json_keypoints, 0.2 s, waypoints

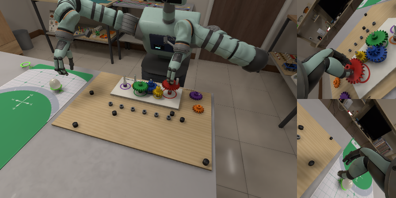R 634 -315 125, 0 0 -100, 100 -1 0, 28, tips 13 19 105, 20 60 105, 5 60 105. L 520 98 96, -1 0 -100, -100 4 1, 11, tips 12 -27 105, 20 -50 105, 5 -52 105. Base. Camera 1075 151 482, -71 -19 -67, -29 96 3
{"right": {"points": [634.4, -315.2, 245.1, 610.0, -314.7, 125.1, 658.5, -315.0, 125.1], "thumb": [12.9, 18.9, 104.8], "index": [20.3, 59.7, 105.4], "middle": [5.4, 60.2, 105.1]}, "left": {"points": [521.2, 98.3, 216.4, 504.8, 99.1, 96.5, 535.9, 97.8, 96.3], "thumb": [12.4, -27.3, 104.6], "index": [20.0, -50.2, 105.2], "middle": [4.8, -51.7, 104.8]}, "base": [0.0, 0.0, 0.000]}

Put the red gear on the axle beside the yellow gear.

{"right": {"points": [634.3, -315.1, 245.2, 609.8, -314.6, 125.2, 658.6, -314.9, 125.2], "thumb": [12.7, 19.0, 104.9]}, "left": {"points": [521.3, 98.1, 213.9, 510.5, 98.5, 94.0, 530.5, 97.7, 93.8], "thumb": [13.4, -36.4, 102.2], "index": [18.9, -45.9, 104.1], "middle": [4.6, -47.6, 103.9]}}
